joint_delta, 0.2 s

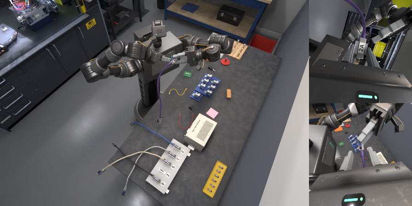R joints 154 49 -92 104 -41 58 -78, 351 -140 612, 12 81 -57, 95 8 31, 44. L joints 116 11 -60 76 -55 67 -9, 364 -72 579, -63 -68 -37, -28 -24 93, 35. Torso joints 678. Base. Camera 949 -575 1332, -45 27 -85, 54 84 -2

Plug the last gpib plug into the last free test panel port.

L498501503502501498500490 B500500500
